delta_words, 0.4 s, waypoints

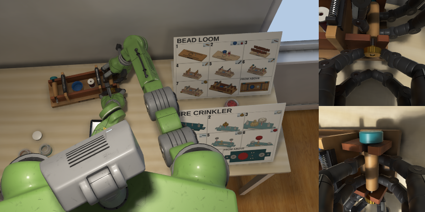R -212 1422 699, -48 87 -11, 84 50 20, 15, tips 18 -16 145, 18 16 146, -18 15 145, -18 -16 145. L -197 1434 624, -11 75 65, 97 -6 22, 21, tips 19 19 146, 18 -18 146, -18 -5 143, -18 6 143. Base. Camera 1469, 0 93 37, 100 0 0

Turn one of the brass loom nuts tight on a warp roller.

R right 1 down 5 near 1 tipaway 0 close 15t500522489i500472486m500472486r500529485 L left 4 up 2 near 1 tipnear 9 tipleft 38 close 14t500496499i500506499m500503499r500497499 B500500500
